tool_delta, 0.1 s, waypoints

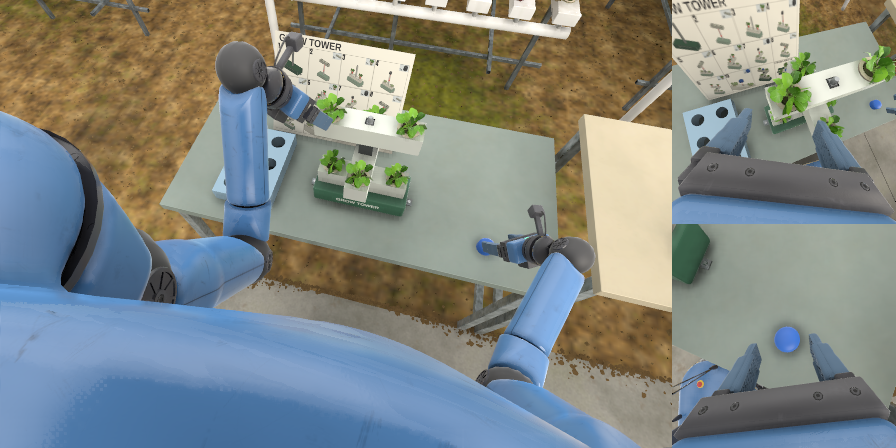R 436 808 337, -15 87 48, 96 1 28, 68. L -56 530 530, 40 81 42, 73 0 -68, 86. Base. Camera 891, 0 90 44, 100 0 0

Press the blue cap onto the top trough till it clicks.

R498502500500501499500 L482500502498499502500 B500500500
